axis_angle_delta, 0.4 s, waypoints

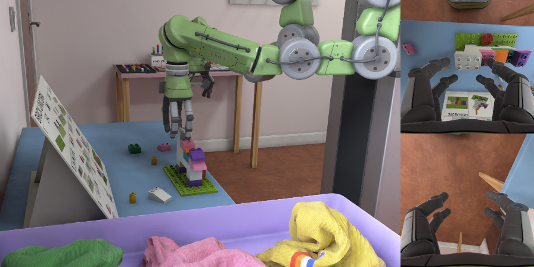R 261 -535 100, 0 0 -100, 99 17 0, 70, tips 18 -43 147, 18 44 147, -18 43 147, -18 -43 146. L 505 -21 123, 0 0 -100, 4 100 0, 67, tips 19 43 147, 18 -40 147, -18 -27 145, -18 27 145. Base. Camera 849 1069 460, -34 -90 -29, -94 35 3

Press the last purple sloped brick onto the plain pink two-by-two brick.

right position: 0.0 0.0 0.0; rotation: -0.91 -0.42 -0.01 0.1; gripper: 7.0; thumb: 0.0 0.0 0.0; index: 0.0 0.0 0.0; ring: 0.0 0.0 0.0
left position: 0.2 0.5 2.0; gripper: 6.5; thumb: 0.0 -0.2 0.0; index: 0.0 -0.1 0.0; middle: 0.0 -1.3 0.2; ring: 0.0 1.3 0.1
base: 0.0 0.0 0.0
